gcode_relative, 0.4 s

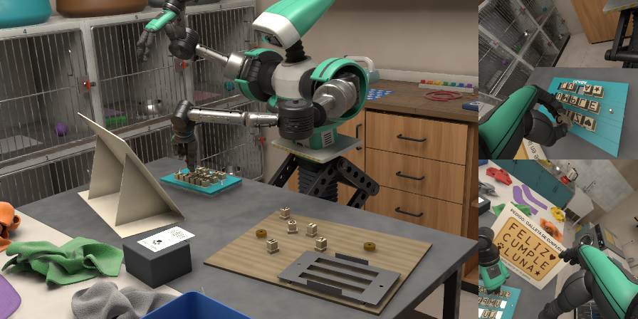R 480 -131 424, 0 0 -100, 100 0 0, 96, tips 15 -12 123, 21 106 124, 4 106 125, -13 107 122, -28 104 102. L 471 -17 88, 0 0 -100, 45 89 0, 15, tips 15 -32 124, 24 -61 126, 7 -62 125, -10 -42 56, -22 -42 51. Base. Camera 1272 1498 667, -52 -80 -32, -83 56 -6

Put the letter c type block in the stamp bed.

T2 G91 G1 X-23.9 Y-75.9 Z-10.0 A0.0 B-0.2 C-36.4 S0.6
T2 M100 (thumb) 0.4 1.1 0.4
T2 M100 (middle) -0.5 0.9 -1.3
T2 M100 (ring) 0.1 -0.7 -0.9
